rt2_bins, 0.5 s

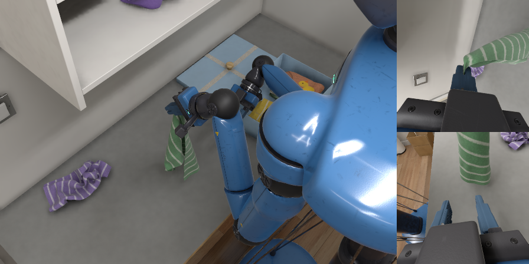R 454 -142 192, 0 82 -58, 100 0 0, 45. L 491 90 435, 77 0 -64, -64 0 -77, 2. Base. Camera -56 647 1333, 39 -48 -79, -76 -64 1

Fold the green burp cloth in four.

0 128 128 128 128 128 128 133 128 128 128 128 128 128 255 128 128 128
